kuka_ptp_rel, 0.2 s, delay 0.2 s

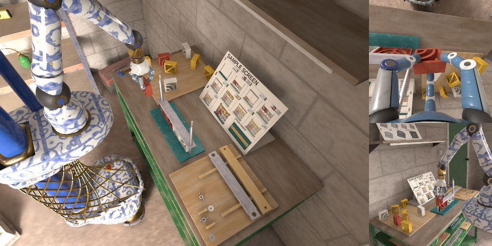R joints -16 15 -8 128 12 34 -67, 416 75 192, 6 9 -99, 40 91 10, 45, tips 0 -32 147, 28 16 148, -23 13 148. Torso joints 584. Base. Camera 196 -733 992, 28 51 -81, 88 -48 0

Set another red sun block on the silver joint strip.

PTP_REL {A1 5.77, A2 2.57, A3 -1.65, A4 -4.13, A5 1.48, A6 2.37, A7 -6.25}
GRIP(29.8)
